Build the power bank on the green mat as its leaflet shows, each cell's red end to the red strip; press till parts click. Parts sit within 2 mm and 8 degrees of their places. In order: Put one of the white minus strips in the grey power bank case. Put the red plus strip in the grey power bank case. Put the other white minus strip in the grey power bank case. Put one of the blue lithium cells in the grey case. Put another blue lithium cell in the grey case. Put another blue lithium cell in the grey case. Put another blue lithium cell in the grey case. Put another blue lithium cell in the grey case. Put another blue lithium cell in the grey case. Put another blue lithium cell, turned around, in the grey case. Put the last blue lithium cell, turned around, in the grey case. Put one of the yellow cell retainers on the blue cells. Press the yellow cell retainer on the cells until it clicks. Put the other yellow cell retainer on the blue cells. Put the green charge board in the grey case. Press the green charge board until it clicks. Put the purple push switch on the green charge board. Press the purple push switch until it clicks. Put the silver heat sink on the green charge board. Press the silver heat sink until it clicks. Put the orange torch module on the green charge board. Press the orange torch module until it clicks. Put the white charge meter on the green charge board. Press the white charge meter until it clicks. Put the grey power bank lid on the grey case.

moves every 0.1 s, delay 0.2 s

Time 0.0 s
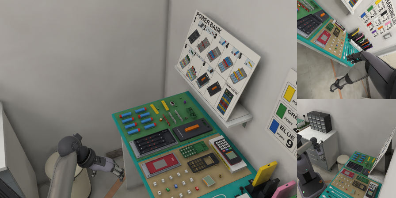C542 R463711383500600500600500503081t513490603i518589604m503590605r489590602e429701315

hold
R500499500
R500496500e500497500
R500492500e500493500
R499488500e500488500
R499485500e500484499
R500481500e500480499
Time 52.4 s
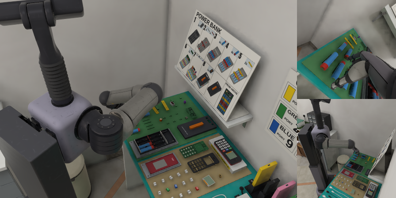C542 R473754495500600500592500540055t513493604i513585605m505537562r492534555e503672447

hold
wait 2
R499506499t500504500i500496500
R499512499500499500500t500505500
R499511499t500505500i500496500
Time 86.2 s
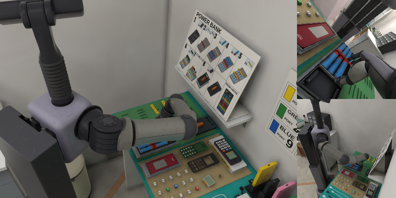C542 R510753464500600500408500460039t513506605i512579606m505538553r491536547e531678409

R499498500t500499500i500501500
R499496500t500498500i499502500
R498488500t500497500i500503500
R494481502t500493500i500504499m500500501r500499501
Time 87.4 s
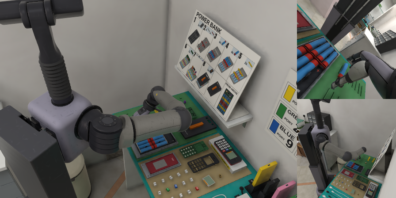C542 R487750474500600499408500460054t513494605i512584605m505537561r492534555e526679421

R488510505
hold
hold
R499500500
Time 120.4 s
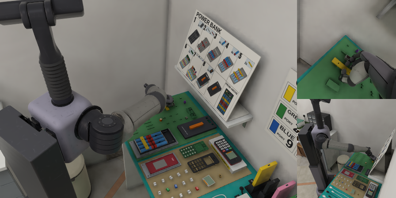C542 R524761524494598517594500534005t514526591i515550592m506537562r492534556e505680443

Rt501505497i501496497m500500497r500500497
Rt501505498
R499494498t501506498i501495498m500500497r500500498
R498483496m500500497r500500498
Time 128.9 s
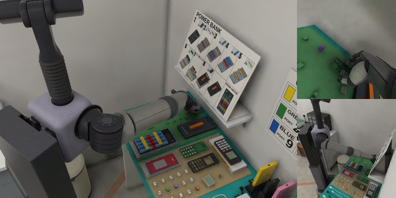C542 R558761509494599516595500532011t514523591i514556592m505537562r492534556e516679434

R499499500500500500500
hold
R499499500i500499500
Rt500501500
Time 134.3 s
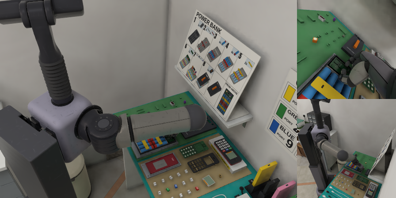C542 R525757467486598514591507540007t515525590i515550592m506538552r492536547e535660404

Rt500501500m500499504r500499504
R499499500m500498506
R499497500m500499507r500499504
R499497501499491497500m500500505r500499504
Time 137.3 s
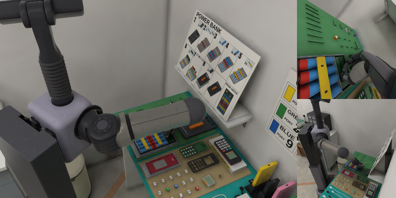C542 R525758468500600500552500585000t514533590i516542592m506537560r492534553e534655406

R499508500500500500500t501508496i501493495
R499511500t502513493i502488491m500500498r500501498
R499512500t503515492i503486490m500500497r500500498
R499514500r500500498
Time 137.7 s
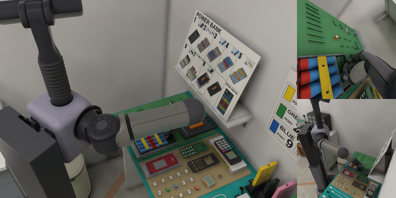C542 R525758468500600501552499585000t514534589i517541590m506537557r492535551e534656407

R500516500m500500498r500500498
R500501501i503487491m500500498r500501498
hold
Rm500501498r500501498
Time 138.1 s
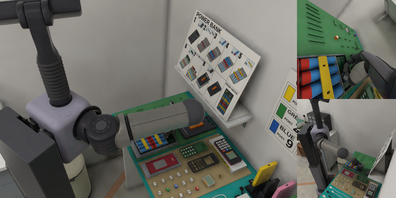C542 R524758468500600501552500585000t513534589i516541591m506537554r492535548e534656407

hold
hold
R500502500500500500500
R500501499t504513492i503489491
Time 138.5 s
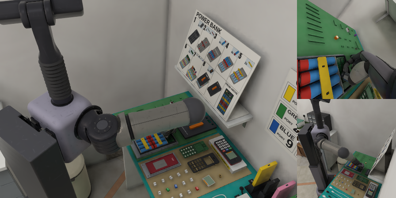C542 R525758468500600500552500585000t513534589i516541591m506538553r492536547e534655407

Rt502505497i501498496m500500502r500499503
R499497499t501494500i499509500m500499505r500499506
R499490499t501489502i498514501m500499505r500499506
R501482504m499500505r500499505
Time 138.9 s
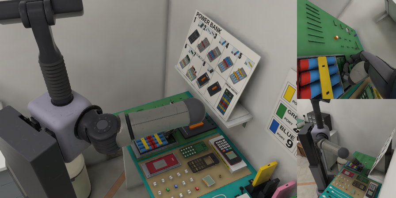C542 R525758468500600501552500585000t514534588i516543590m506538555r492535550e534655406

R505478512t500493501m499500505r500499504
R507481519t500497500
R509489521i500501500m500499503
R507496518
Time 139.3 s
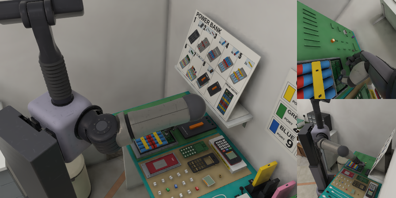C542 R526752471500600501552500585010t514524590i514555592m505537561r492534555e533649408

R504499510
R501499504
hold
hold
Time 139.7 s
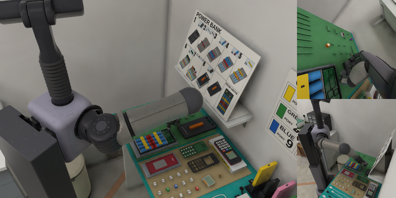C542 R528751476500600500552500585010t514523590i515556592m505536562r492533556e532648411

B500500503
B500499512
B501498526
B501497541
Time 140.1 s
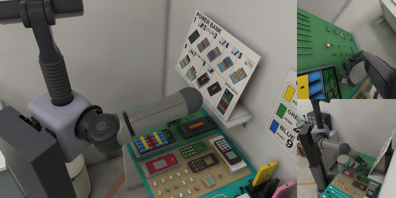C542 R527751477500600500551500586010t514523590i515556592m505536562r492533556e532648413

B501496553
B501496562
B502495568
B502495571
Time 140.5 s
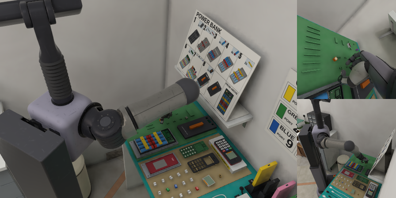C542 R516751492500600500537500593010t514523590i515556592m505536562r492533556e530648428

B502495571
B502495567
B501496560
B501497550
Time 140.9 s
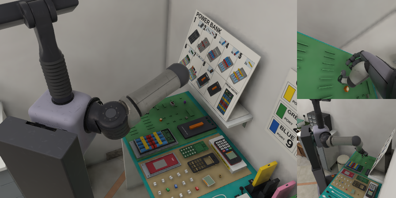C542 R496751508500600500516500599010t514523590i515556592m505536562r492533556e523648450

B501498537
B501498523
hold
hold
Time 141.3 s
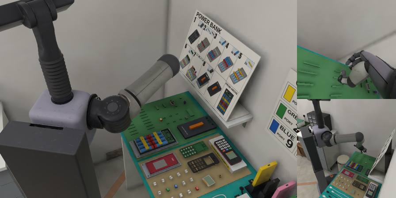C542 R483751516500600500504500600010t514523590i515556592m505536562r492533556e517648461

hold
hold
hold
R509499501500503500500
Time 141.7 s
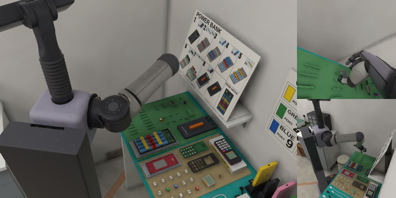C542 R483751516500600500504500600010t514523590i515556592m505536562r492533556e517648461

R520499503500506500500
R534499505500513500500
R543500507500520500500
R550500508500527500500
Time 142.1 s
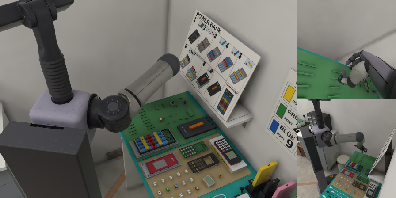C542 R489751517500600500512500599010t514523590i515556592m505536562r492533556e519648459

R554500509500532499500e505503496
R557500509500533499500
R560501509500533500500
R562501510500533500500
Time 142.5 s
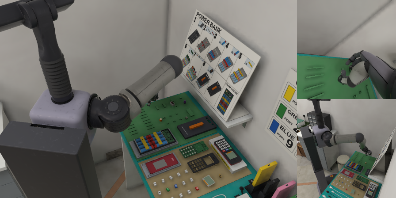C542 R512751520500600500551500586010t514523590i515556592m505536562r492533556e521649457

R562500510500533499500
R561500510500532499500
R560500510500531499500
R552504508500525500500
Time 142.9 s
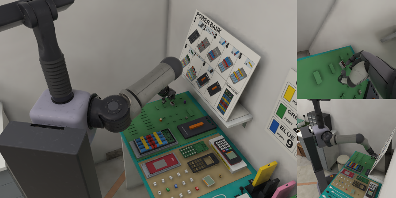C542 R534752524500600500581500558010t514523590i515556592m505536562r492533556e520652459

R542507507500517500500
R531510505500509499500
R523511503
R513508502
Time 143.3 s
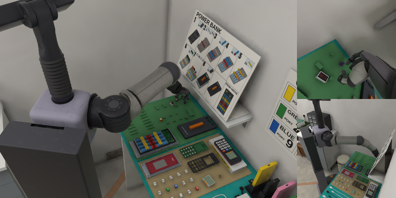C542 R549754527500600500591501541010t514523590i515556592m505536562r492534556e518660461

hold
hold
hold
R499499499
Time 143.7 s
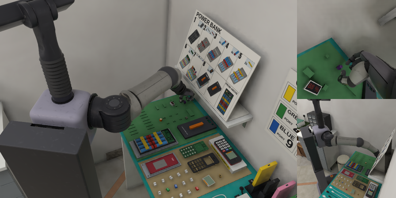C542 R552757527500600500591500540010t514523590i515556592m505536562r492533556e518664461

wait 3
R498498499
hold
hold
R499499500
hold
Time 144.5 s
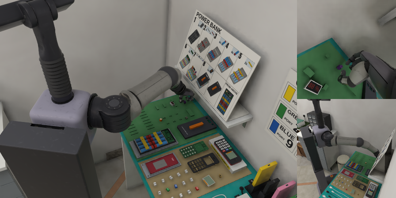C542 R552757527500600500591500541010t514523590i515556592m505536562r492533556e518663461

R499502502
R498506504500501501500
R498509505
R498510504
R499508502
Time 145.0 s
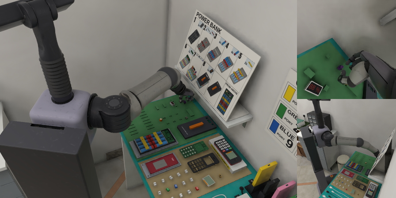C542 R552758528500600500592500540010t514523590i515556592m505536562r492533556e516666462

hold
R499500500
hold
hold
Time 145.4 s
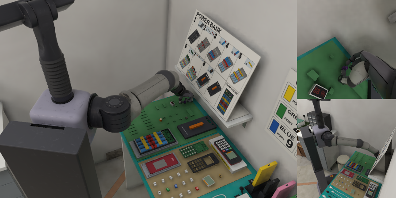C542 R552761529499600500592501540010t514523590i515556592m505536562r492533556e515669463

Rt500505500i500495500
hold
Ri500495500
Ri501495500
Ri501495500
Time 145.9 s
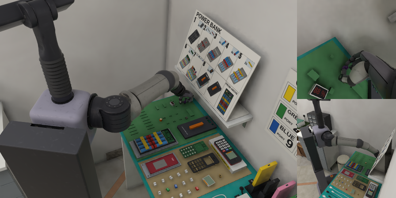C542 R552761529499600500592501540004t514527590i515552592m505536562r492533556e515669463

Rt500497500i501495500
Ri500499499
Rt501501498i500498498m500500499r500500499
Rt501505498i501497497m500500497r500500497
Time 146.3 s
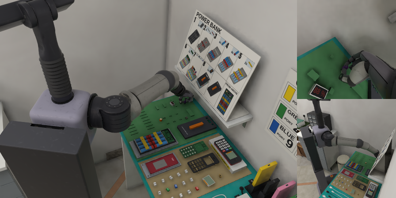C542 R552761529499600500592501540004t514525591i516547592m505536562r492533556e515669463

Rt501506498i501495498
R498494497m500500497
R497485494500502500500t500504499m500500497r500500498
R493478483501508499500r500500498
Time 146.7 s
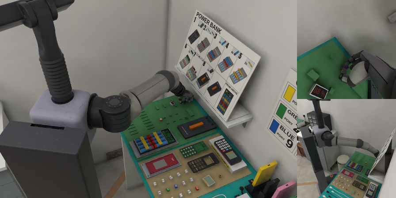C542 R551760529499600500592501540001t515528590i516546591m505536559r492534553e515669463

R488478467501518499500m500500497r500500498
R483483455500528499500t500505498i500495498r500500498e512468489
R482489452499536499500e508479491
R481494450499541498500m500500498r500500498
